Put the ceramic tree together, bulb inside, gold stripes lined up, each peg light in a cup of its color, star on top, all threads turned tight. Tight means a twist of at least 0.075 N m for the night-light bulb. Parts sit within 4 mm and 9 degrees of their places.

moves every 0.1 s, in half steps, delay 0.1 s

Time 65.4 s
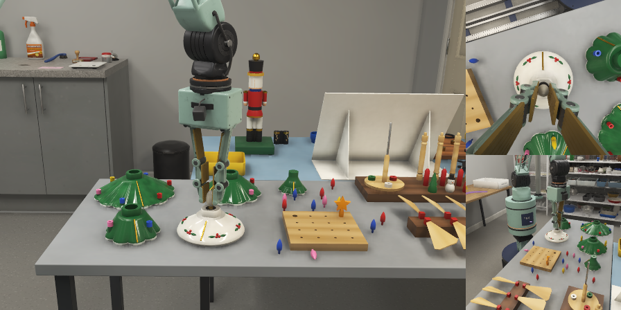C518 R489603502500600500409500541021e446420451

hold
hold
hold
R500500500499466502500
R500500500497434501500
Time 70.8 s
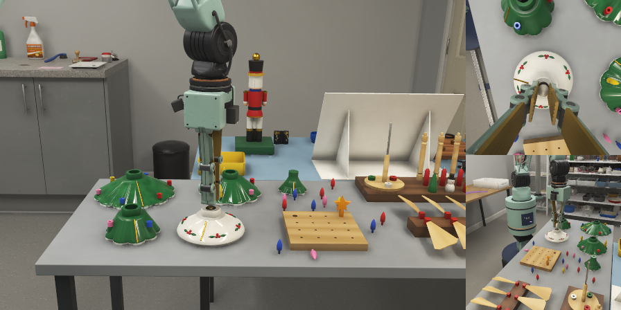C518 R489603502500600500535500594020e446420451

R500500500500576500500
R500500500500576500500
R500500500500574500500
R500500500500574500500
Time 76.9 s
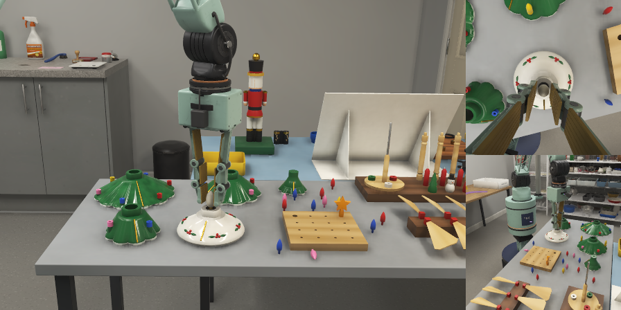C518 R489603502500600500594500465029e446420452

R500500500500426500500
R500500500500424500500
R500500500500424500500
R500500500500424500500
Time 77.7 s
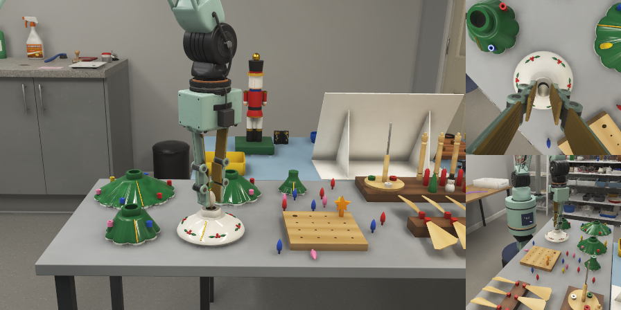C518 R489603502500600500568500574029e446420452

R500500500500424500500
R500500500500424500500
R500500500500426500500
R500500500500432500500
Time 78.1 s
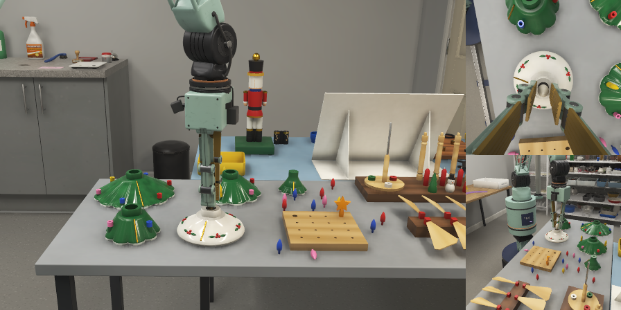C518 R489603502500600500515500599029e446420452

R500500500500458500500
R500500500500486500500
hold
hold
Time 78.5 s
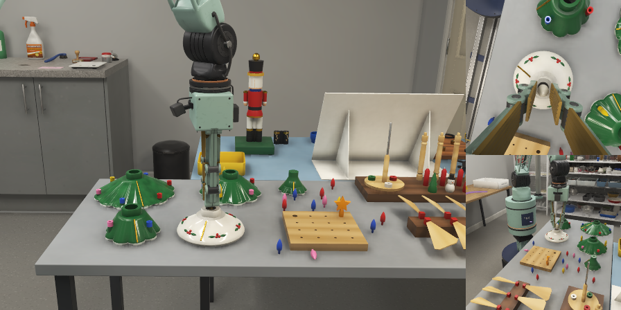C518 R489603502500600500481500598029e446421452

R500500500500500500488
hold
hold
hold
hold
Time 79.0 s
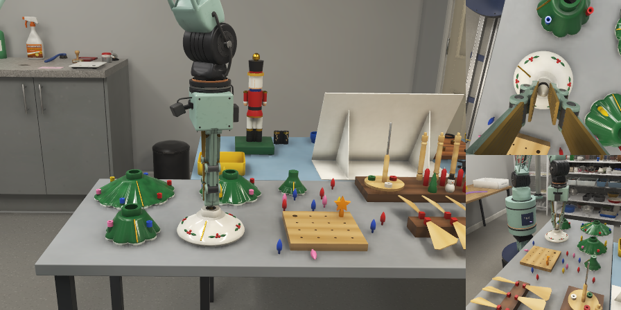C518 R489603502500600500481500598021e446420452

hold
R500500500500518500500
R500500500500550500500
R500500500500570500500
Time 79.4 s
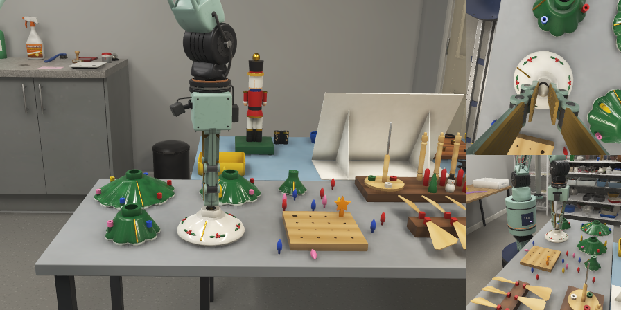C518 R489603502500600500492500600021e446420452

R500500500500576500500
R500500500500576500500
R500500500500574500500
R500500500500574500500
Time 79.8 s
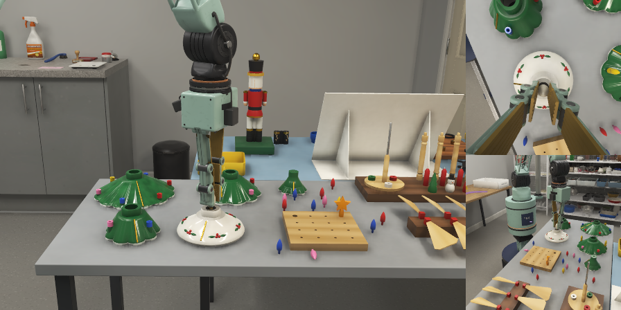C518 R489603502500600500549500587021e446421452

R500500500500576500500
R500500500500576500500
R500500500500576500500
R500500500500576500500
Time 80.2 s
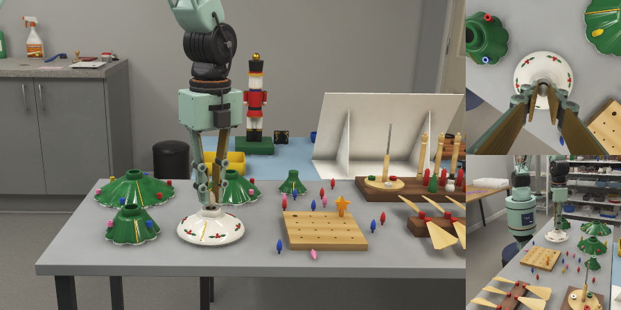C518 R489603502500600500589500545021e446421452

R500500500500576500500
R500500500500576500500
R500500500500574500500
R500500500500574500500
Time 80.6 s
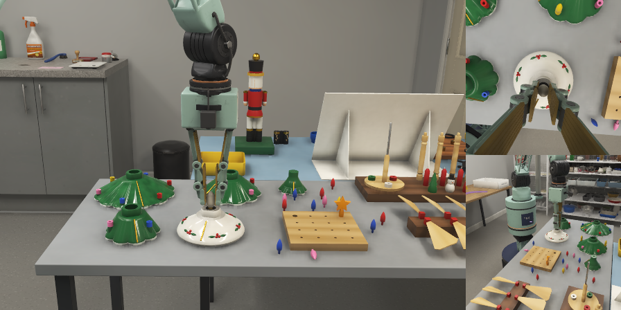C518 R489603502500600500599500488021e446421452

R500500500500576500500
R500500500500576500500
R500500500500576500500
R500500500500576500500
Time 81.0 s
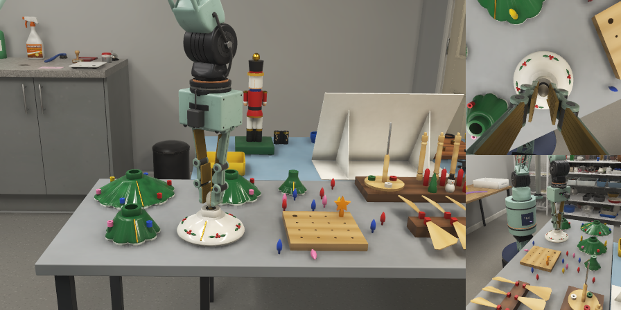C518 R489603502500600500576500435021e446421452

R500500500500574500500
R500500500500574500500
R500500500500576500500
R500500500500576500500
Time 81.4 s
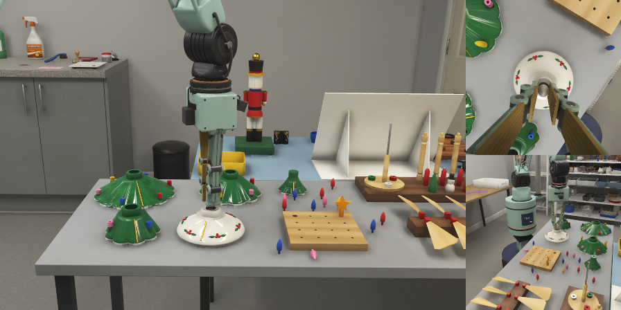C518 R489603502500600500527500404021e446421452

R500500500500576500500
R500500500500576500500
R500500500500574500500
R500500500500576500500
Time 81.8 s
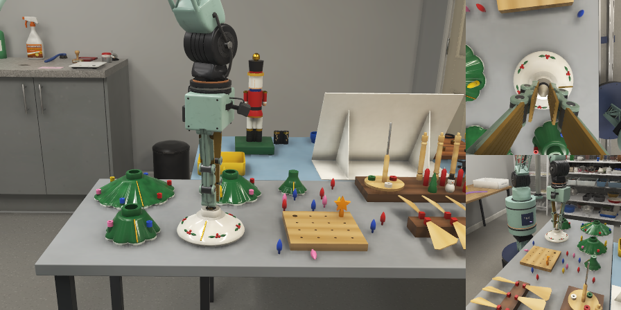C518 R489603502500600500468500405021e446421452

R500500500500576500500
R500500500500574500500
R500500500500574500500
R500500500500576500500
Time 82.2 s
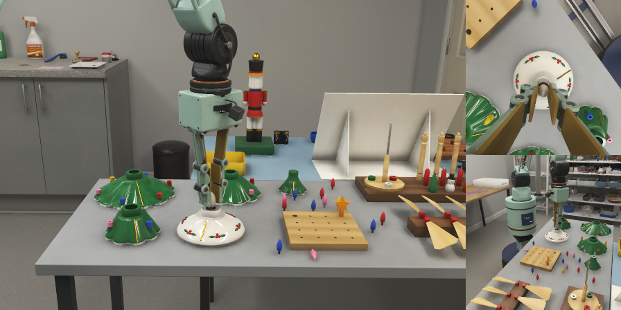C518 R489603502500600500421500439021e446421452

R500500500500576500500
R500500500500576500500
R500500500500576500500
R500500500500574500500
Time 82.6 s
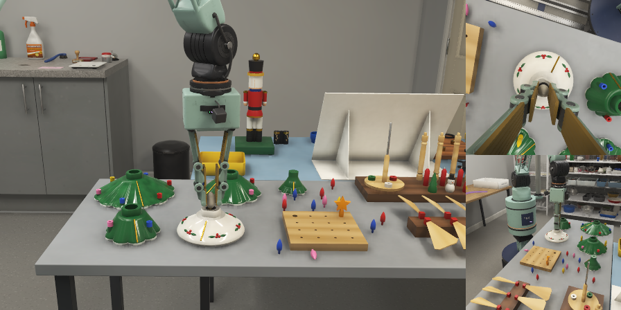C518 R489604502500600500400500493021e446421452

R500500500500576500500
R500500500500558500500
R500500500500526500500
R500500500500506500510
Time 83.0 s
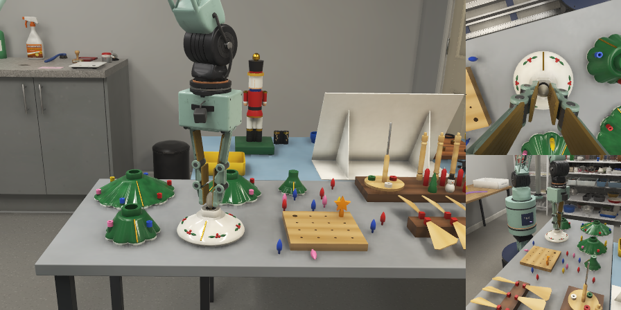C518 R489604502500600500408500540021e447421452

R500500500500500500508
hold
hold
hold
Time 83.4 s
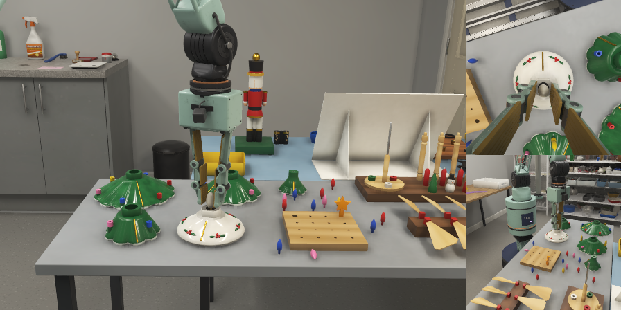C518 R489604502500600500409500541029e447421452

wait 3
R500500500500468500500
R500500500500434500500
R500500500500424500500
R500500500500424500500
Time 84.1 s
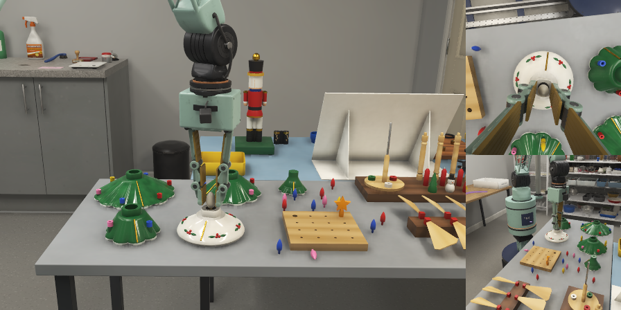C518 R489604502500600500401500517029e447421452

R500500500500424500500
R500500500500424500500
R500500500500424500500
R500500500500424500500
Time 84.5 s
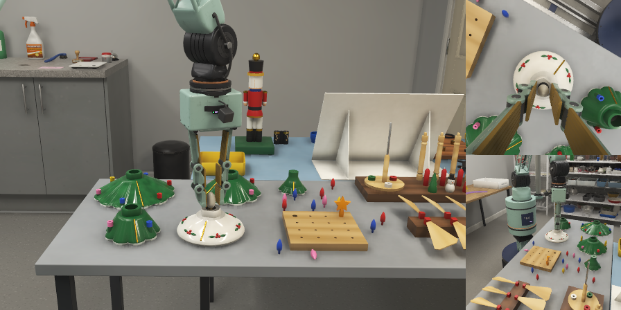C518 R489604502500600500409500459029e446421452

R500500500500424500500
R500500500500426500500
R500500500500426500500
R500500500500424500500
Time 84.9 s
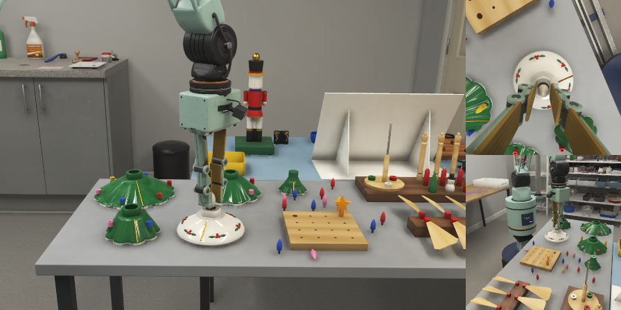C518 R489604502500600500447500415029e446421452

R500500500500424500500
R500500500500424500500
R500500500500426500500
R500500500500426500500
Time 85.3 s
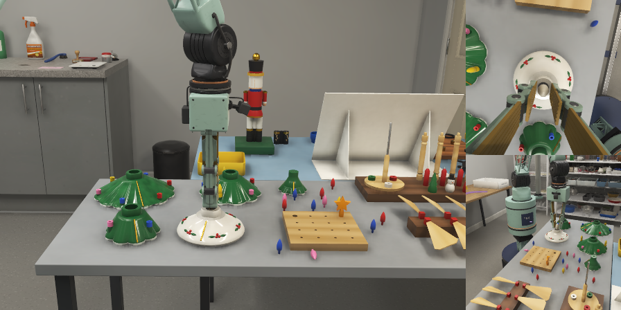C518 R489604502500600500504500400029e446421452

R500500500500426500500
R500500500500424500500
R500500500500424500500
R500500500498424499500
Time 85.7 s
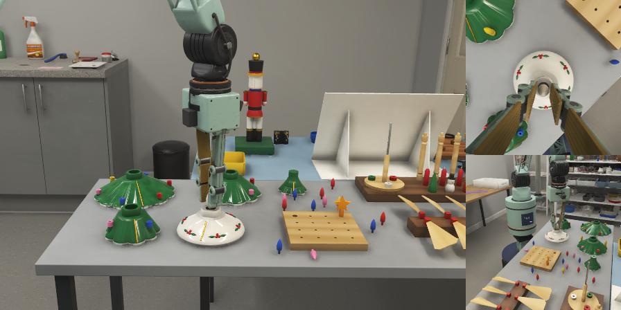C518 R489604502500600500558500419029e446421452

R500500500498424499500
R500500500500426500500
R500500500500426500500
R500500500500424500500
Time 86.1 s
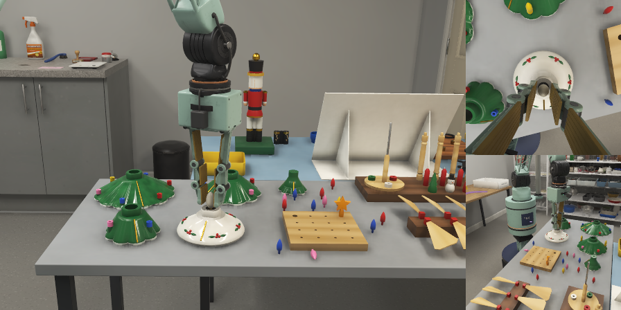C518 R489604502500600500594500465029e446421452

R500500500500424500500
R500500500500426500500
R500500500500426500500
R500500500500424500500
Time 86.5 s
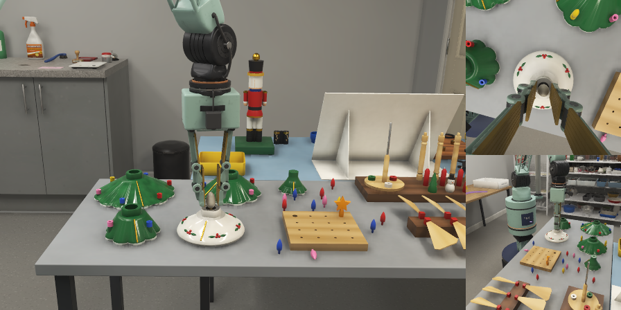C518 R489604502500600500597500523029e446421452

R500500500500424500500
R500500500500424500500
R500500500500426500500
R500500500500426500500
